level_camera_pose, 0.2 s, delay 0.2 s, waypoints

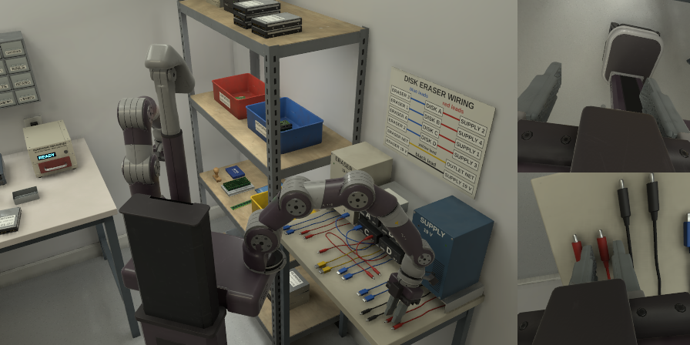R 364 1117 1021, -27 95 -14, -45 0 89, 22. L -358 897 1504, 0 100 0, 95 0 -31, 94. Base. Camera 1138, -2 51 86, 100 4 0
R591779505473595486455500589022 L411724626500600500595500469094 B500500500

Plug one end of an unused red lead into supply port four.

R591780505474595485454501589021 L410724626
